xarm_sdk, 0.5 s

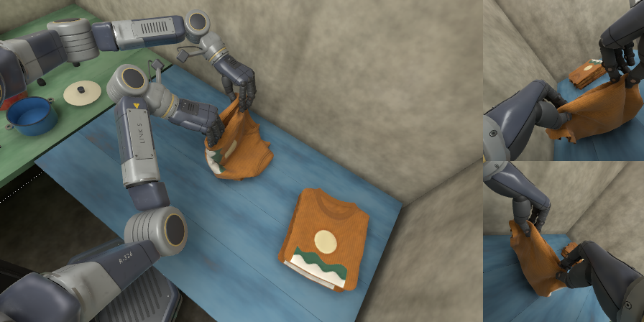R 490 111 958, 28 -13 -95, 82 -48 31, 0, tips 16 38 125, 22 52 126, 6 52 127, -13 48 122, -27 49 110. L 609 169 954, 7 -40 -91, -45 80 -39, 3, tips 16 -34 125, 21 -52 126, 5 -52 127, -13 -48 122, -28 -49 109. Base. Camera 294 -283 1531, 33 42 -84, 87 -48 11
right.set_servo_cartesian([490.5, 111.2, 957.5, 161.8, -1.6, 60.1])
right.set_gripper_position(0)
right.move_thumb(16.2, 38.0, 125.1)
right.move_index(22.2, 51.9, 126.1)
right.move_middle(6.4, 52.3, 126.7)
right.move_ring(-12.8, 47.6, 122.2)
right.move_little(-27.1, 48.5, 109.6)
left.set_servo_cartesian([609.3, 169.4, 953.6, -156.8, -7.2, -153.8])
left.set_gripper_position(27)
left.move_thumb(15.7, -34.1, 125.3)
left.move_index(21.4, -52.2, 126.2)
left.move_middle(5.1, -52.1, 126.8)
left.move_ring(-13.1, -48.4, 122.4)
left.move_little(-27.8, -49.0, 109.1)
base.move(0.0, 0.0, 0.0)

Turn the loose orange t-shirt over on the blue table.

right.set_servo_cartesian([471.2, 148.1, 916.9, 159.8, 0.2, 60.0])
right.move_thumb(19.4, 76.2, 105.1)
right.move_index(19.2, 29.9, 115.8)
right.move_middle(5.1, 39.5, 120.0)
right.move_ring(-12.8, 47.6, 122.0)
right.move_little(-27.0, 48.5, 109.5)
left.set_servo_cartesian([591.7, 204.5, 913.6, -153.8, -7.4, -154.2])
left.set_gripper_position(0)
left.move_thumb(19.4, -72.6, 106.5)
left.move_index(18.6, -28.7, 115.0)
left.move_middle(5.0, -39.9, 120.1)
left.move_ring(-12.8, -47.0, 121.8)
left.move_little(-27.7, -49.4, 109.1)
